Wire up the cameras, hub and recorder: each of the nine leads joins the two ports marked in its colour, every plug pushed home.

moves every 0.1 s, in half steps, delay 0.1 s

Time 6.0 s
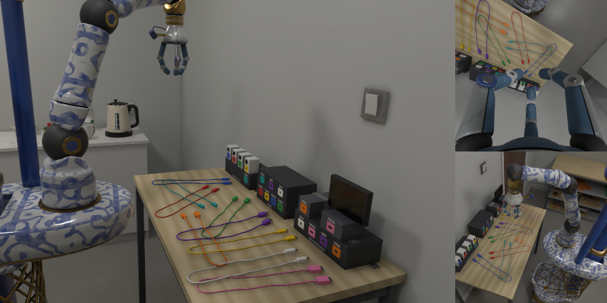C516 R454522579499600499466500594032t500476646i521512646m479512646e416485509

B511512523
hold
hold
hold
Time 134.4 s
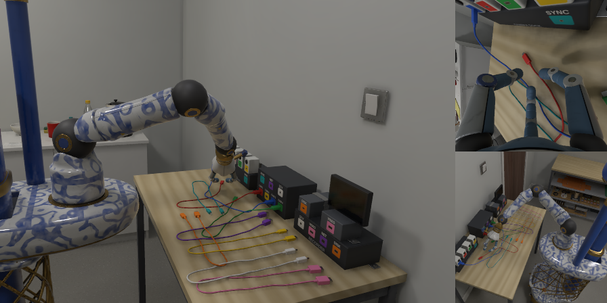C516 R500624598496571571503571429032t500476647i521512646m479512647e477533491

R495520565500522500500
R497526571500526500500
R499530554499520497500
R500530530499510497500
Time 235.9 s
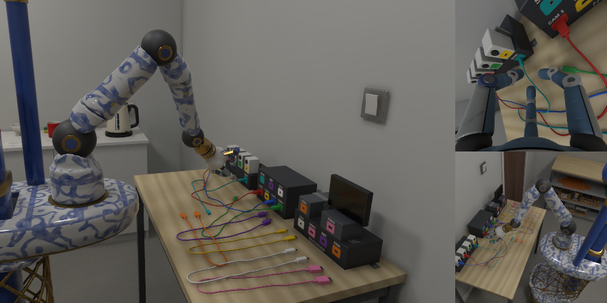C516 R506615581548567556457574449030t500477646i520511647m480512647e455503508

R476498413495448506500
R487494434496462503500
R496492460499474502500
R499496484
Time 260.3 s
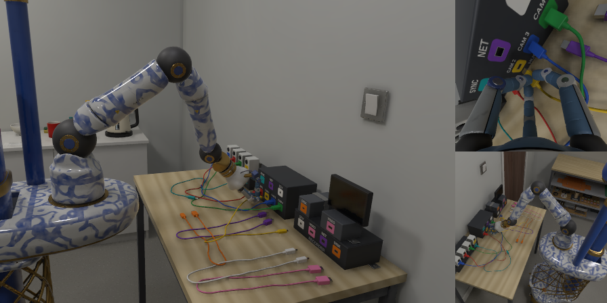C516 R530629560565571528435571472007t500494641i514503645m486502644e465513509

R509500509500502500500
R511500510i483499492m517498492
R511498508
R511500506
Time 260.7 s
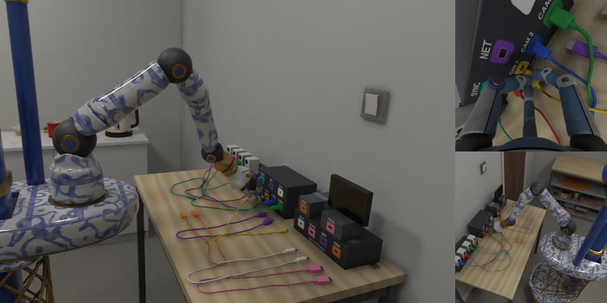C516 R532629562565571528435571473007t500494641i514503645m486502644e465514510

R510500503t500501500i483498492
R510498503
R510500503
R511500506
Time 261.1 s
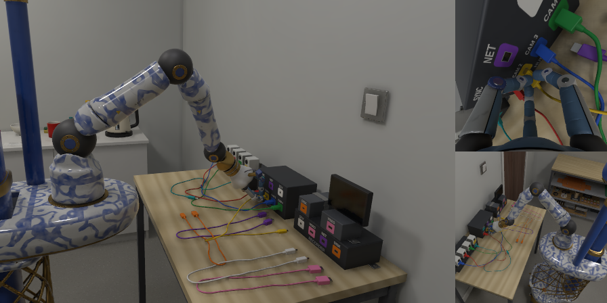C516 R534629563565571528435571473006t500495641i514504645m487503644e465515511

R509500505
Rt500499500
R508500502i483496492
hold
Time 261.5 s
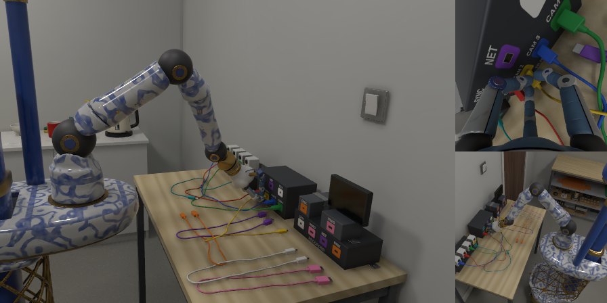C516 R535629563565571527434570473006t500495641i514505645m487504645e465515512

Rt500503498i482493490m517494490
R507500504t500505497i480492488m519493489
R509500505
R511500506m520493489
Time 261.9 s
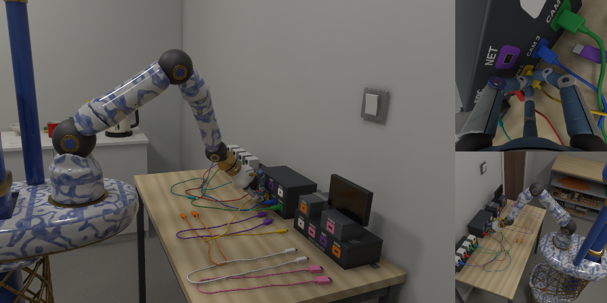C516 R535629563565571527434570473006t500496640i514504645m487503644e465515512

R511500506
R509500505
Rt500503499i479493489
hold
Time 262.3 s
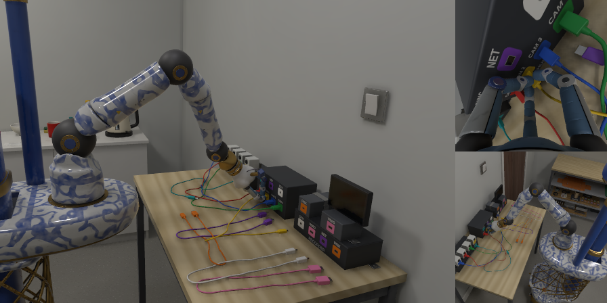C516 R536629563565571527434570473005t500497640i514504644m487504644e466515512

Ri479493488
R507502504
R509502505
R509504505
Rt500502499i478493488m520492488
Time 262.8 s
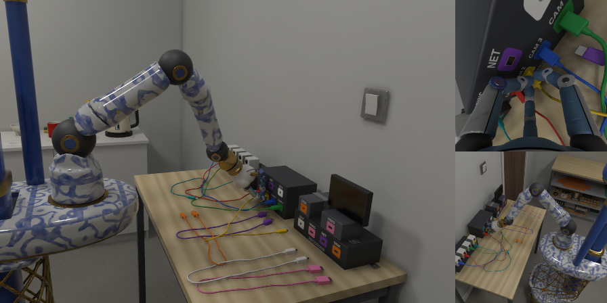C516 R536629563565571527435571473005t500497640i514504645m487504644e466515512

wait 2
R504502502t500501500i488496495m511496495
R501500498t500501500i499500500m501500500
R501500498t500499500i501501500m499501500
R501500498t500498500i501501500m499501500
R498502499t500497500i501501500m499501500
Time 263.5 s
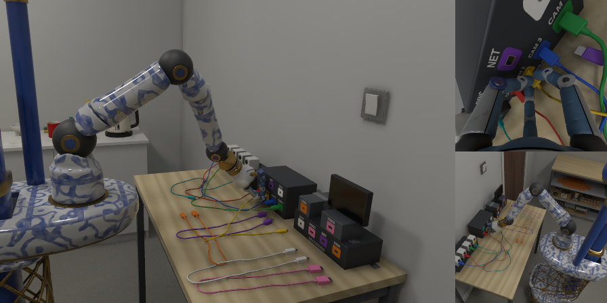C516 R536628563565571528435571473008t500496641i516505645m485505645e466515511

Rt500497500i502502500m499501500
R496500498t500488503i506506501m494506501
R495498497t500486504i506507501m493507501
R489492494t500486505i504505501m495506501
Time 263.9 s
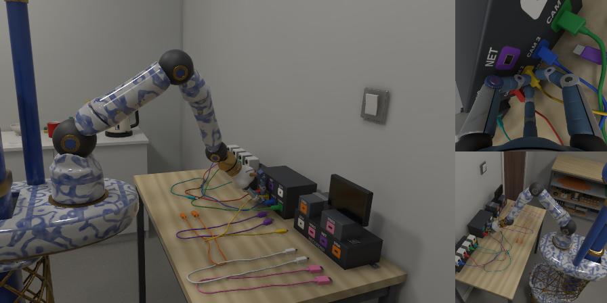C516 R535629563565571528435571473018t500489642i519508646m482507645e466515511

R484488492499500502500t500491504m499503501
R478476491t500495502i500501500
R477466488
R485470481
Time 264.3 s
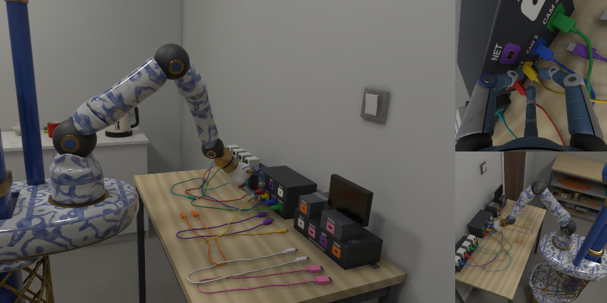C516 R531625561565571527434570473031t500477646i521511646m479512647e463512510

R498478474500502500500t500499500
R504474453500504500500
R506468429500506500500
R507472404500508500500
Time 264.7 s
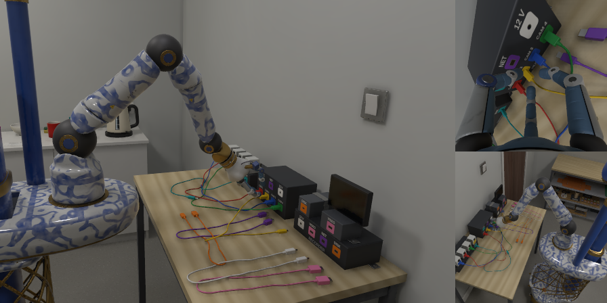C516 R531618553565571526434570474032t500476646i521512646m479512647e459506505

R508482389500510500500e481478438
R508496385500508500500e487490434
R508508389499508502500e495502432
R508522403499508502500e506514437
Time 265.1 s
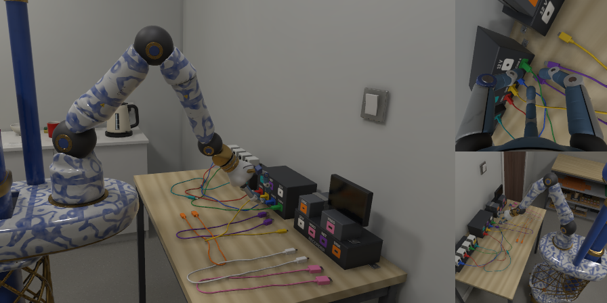C516 R533616529567571522433571478032t500476646i521512646m479512647e455502492

R506532424500506500500
R506536437500506500500
R505534448
R502526461498502499500
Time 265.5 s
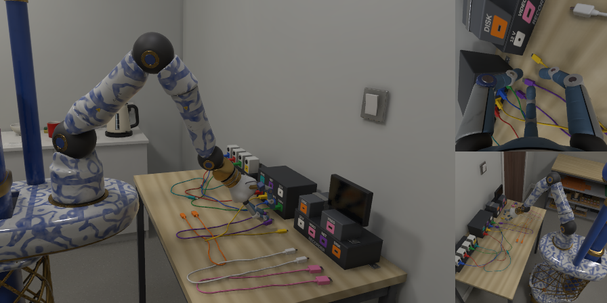C516 R534622513568571519431570482032t500476646i521512646m479512647e457506479

R501516476498502499500
R501508489
hold
hold
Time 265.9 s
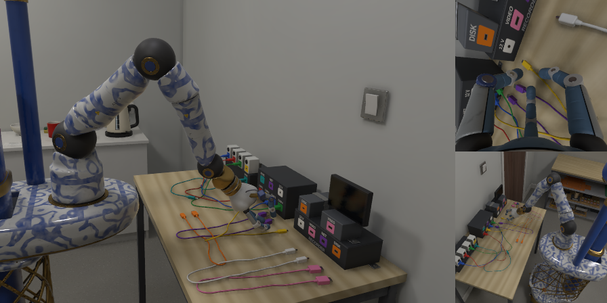C516 R535626508568571518431570482032t500476646i521512646m479512647e459509475

hold
R517506507500496500500
R536512514500492500500
R549522519500490500500
R555528520501488498500
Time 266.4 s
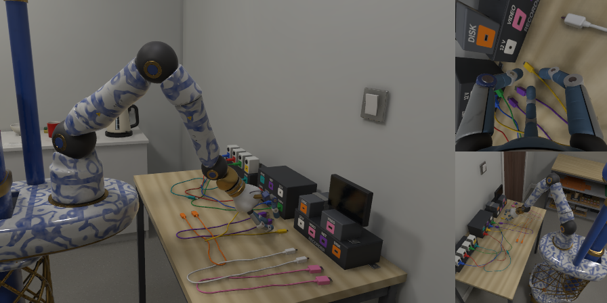C516 R539627509568571520432570480032t500476646i521512646m479512647e461512474

R542530515501490498500
R521528507
R505520503
R502512501
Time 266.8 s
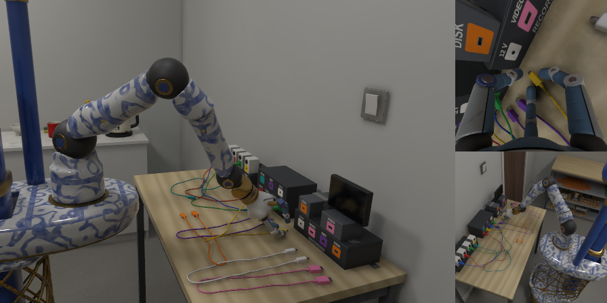C516 R547633513567571524434571476032t500476646i521512646m479512647e467520473

R500508500m499502500
Ri500502501
Ri500503501m498505501
Ri500504502
Ri501505502m498506502
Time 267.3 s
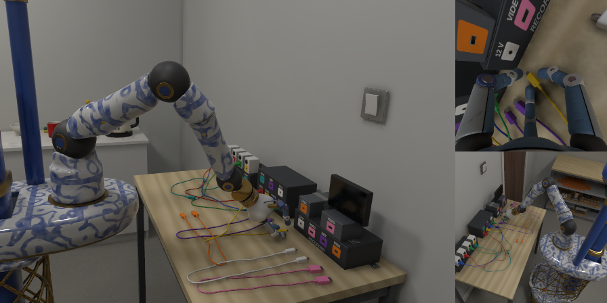C516 R547634513567570524434571476030t500476646i520509646m480509645e468522473

R498506504m498507502
R497508505t500502500i498503501m500504502
Rt500508500i493499501m505500501
R498510504t500512500i489497500m509497501
Rt500511500i490497500m509497501
